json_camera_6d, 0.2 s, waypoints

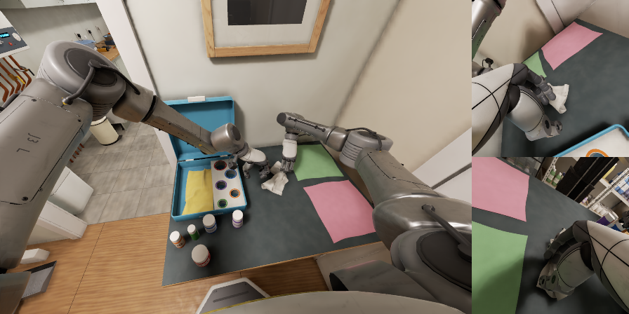R 270 52 827, -1 70 71, -26 68 -68, 32, tips 15 27 134, 25 74 135, 6 74 135, -11 75 131. L 81 77 654, 0 69 72, -99 12 -11, 40, tips 14 -23 134, 25 -78 135, 7 -79 135, -12 -80 131. Base. Head -12 46. Camera 661, 0 -69 -72
{"right": {"position": [0.270, 0.052, 0.827], "rotation": [0.966, 0.188, -0.179, -0.259, 0.685, -0.681], "gripper": 0.032, "thumb": [0.015, 0.027, 0.134], "index": [0.025, 0.074, 0.135], "middle": [0.006, 0.074, 0.135], "ring": [-0.011, 0.075, 0.131]}, "left": {"position": [0.081, 0.077, 0.654], "rotation": [0.167, 0.710, -0.684, -0.986, 0.121, -0.115], "gripper": 0.040, "thumb": [0.014, -0.023, 0.134], "index": [0.025, -0.078, 0.135], "middle": [0.007, -0.079, 0.135], "ring": [-0.012, -0.080, 0.131]}, "base": [0.000, 0.000, 0.000], "head": [-0.202, 0.799]}

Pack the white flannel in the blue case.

{"right": {"position": [0.269, 0.057, 0.832], "rotation": [0.965, 0.188, -0.181, -0.261, 0.685, -0.680], "gripper": 0.032, "thumb": [0.014, 0.026, 0.135], "index": [0.025, 0.074, 0.135], "middle": [0.006, 0.074, 0.135], "ring": [-0.011, 0.075, 0.131]}, "left": {"position": [0.081, 0.077, 0.654], "rotation": [0.166, 0.710, -0.684, -0.986, 0.121, -0.115], "gripper": 0.039, "thumb": [0.014, -0.023, 0.134], "index": [0.025, -0.078, 0.135], "middle": [0.007, -0.079, 0.135], "ring": [-0.011, -0.080, 0.131]}, "base": [0.000, 0.000, 0.000], "head": [-0.203, 0.799]}
